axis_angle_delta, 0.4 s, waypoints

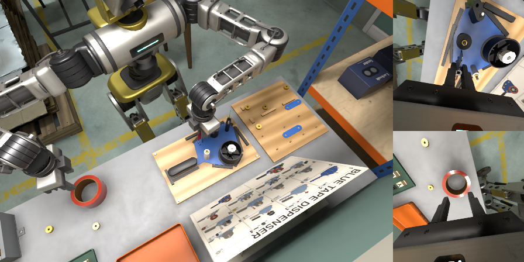R 264 -406 1005, 0 0 -100, -96 29 0, 44. L 364 11 946, -1 -2 -100, 100 -2 -1, 13. Base. Camera 653 -209 1659, -38 26 -89, 61 79 -3

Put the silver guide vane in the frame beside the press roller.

left position: 0.0 0.0 -3.5; rotation: -0.96 -0.24 0.12 0.1; gripper: 0.8
base: 0.0 0.0 0.0
